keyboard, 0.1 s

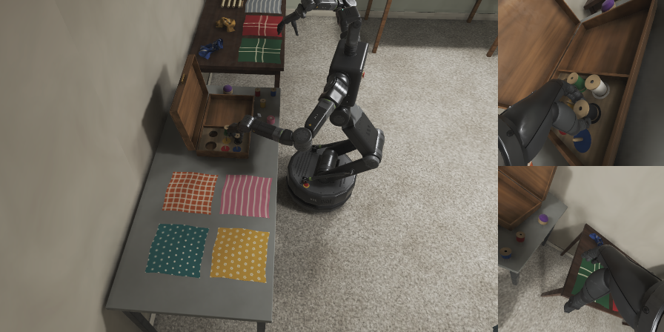R 230 1213 2045, 0 100 0, -99 0 17, 96, tips 15 -12 123, 21 106 124, 4 106 125, -13 107 122, -28 104 102. L -93 1470 1381, 0 100 0, 70 0 -71, 29, tips 15 -24 124, 23 -69 125, 7 -66 126, -10 -43 56, -22 -42 51. Base. Camera 2336, -1 78 62, 100 2 0

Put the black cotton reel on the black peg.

L> x15 thumb -1 10 4 index 1 -6 2 middle 0 -4 1
